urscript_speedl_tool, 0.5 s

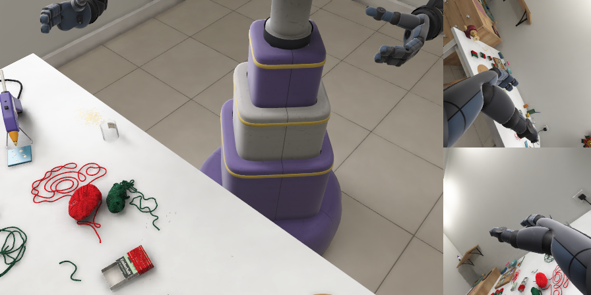R -279 477 785, 61 -11 -79, -78 -25 -57, 63, tips 68 37 93, 26 115 97, 7 115 97. L 277 428 673, -98 -16 -8, -4 -23 97, 83, tips 17 11 104, 26 -92 107, 7 -92 107. Camera 731, 0 73 68, 100 0 0

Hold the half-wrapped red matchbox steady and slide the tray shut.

speedl(in_tool([0.000, 0.000, 0.000, 0.00, 0.00, 0.00]), a=5) # right
rq_move(223) # right
set_thumb([-0.032, 0.035, -0.021]) # right
set_index([0.000, -0.033, 0.024]) # right
set_middle([0.000, -0.033, 0.024]) # right
speedl(in_tool([0.000, 0.000, 0.000, 0.00, 0.00, 0.00]), a=5) # left
rq_move(0) # left
set_thumb([0.000, 0.000, 0.000]) # left
set_index([0.000, 0.000, 0.000]) # left
set_middle([0.000, 0.000, 0.000]) # left
